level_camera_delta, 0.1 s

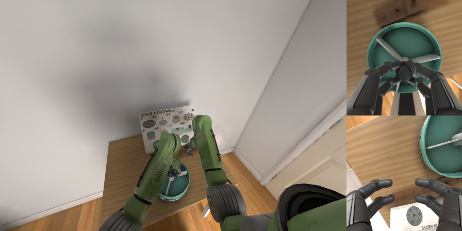R 139 625 421, 0 100 0, -100 0 -4, 42, tips 19 -29 130, 18 29 131, -18 29 131, -18 -29 131. L -13 634 310, 0 100 0, 100 0 0, 7, tips 20 10 144, 18 -13 145, -18 -12 144, -18 13 144. Base. Camera 743, 0 61 79, 100 0 0

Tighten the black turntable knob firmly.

R500500501500500500501t500500500i500500500m500500500r500500500 L500506500500527500493t498479487i500534479m500534479r500466479
